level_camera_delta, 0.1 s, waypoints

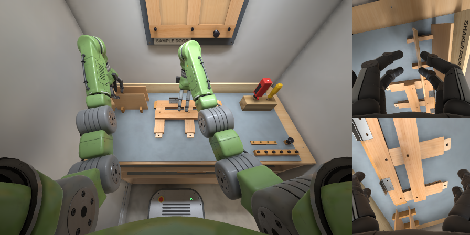R 50 548 487, -2 99 -14, -17 -14 -97, 126, tips 18 -90 136, 18 90 136, -18 90 136, -18 -90 136. L -329 525 512, 0 100 -1, 20 1 98, 31, tips 18 24 147, 18 -23 146, -18 -23 146, -18 23 146. Base. Head 0 56. Camera 703, 0 83 56, 100 0 0

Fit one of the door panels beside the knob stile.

R500500500t500500500i500501501m500500499r500500500 L498499505501492500501t500500499i500500500m500500500r500500500 B500500500 E499499
